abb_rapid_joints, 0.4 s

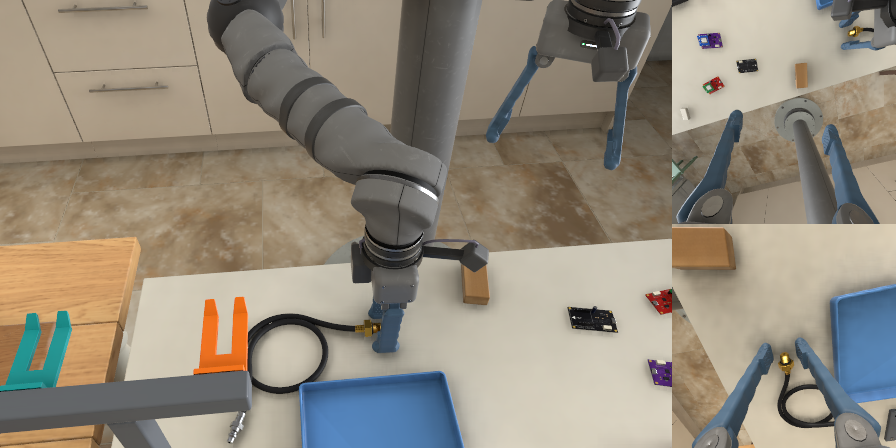R joints 71 7 -80 56 103 -103 157, 633 -30 15, 0 0 -100, 97 23 0, 36. L joints 91 40 -83 112 134 -120 102, 470 145 219, 0 0 -100, -20 -98 0, 124. Camera 1029 -25 622, -68 -12 -72, -17 99 0
T_ROB_R: MoveAbsJ [71.0,7.1,-79.9,55.7,102.6,-103.1,156.8], vmax, fine, tool0;
T_ROB_R: g_MoveTo 36.0;
T_ROB_L: MoveAbsJ [91.2,39.7,-82.9,112.1,134.5,-119.6,101.5], vmax, fine, tool0;
T_ROB_L: g_MoveTo 124.0;

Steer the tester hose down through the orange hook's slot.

T_ROB_R: g_MoveTo 0.0;
